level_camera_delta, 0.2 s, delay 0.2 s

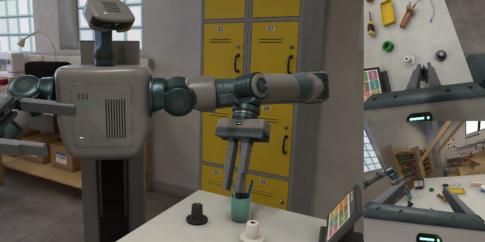R -244 162 725, 99 7 -13, -15 36 -92, 128. L 125 336 873, -20 88 -43, -80 10 59, 21. Camera 427, 0 20 98, 100 -1 0

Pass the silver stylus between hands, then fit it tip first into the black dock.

R500500500500500500500 L500501500500500500479
